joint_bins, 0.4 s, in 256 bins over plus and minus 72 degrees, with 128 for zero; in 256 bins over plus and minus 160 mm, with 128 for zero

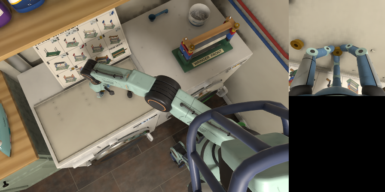R joints -32 60 52 -4 62 -47, 557 354 21, 0 0 -100, 17 98 0, 19, tips 0 -16 145, 16 9 146, -16 9 146. Torso joints 286. Base. Camera 125 349 1125, 25 -15 -96, -51 -86 0

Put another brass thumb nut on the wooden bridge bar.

135 110 150 129 123 113 7 128 128 128 128 128 128 128 128 128 128 128 128 128
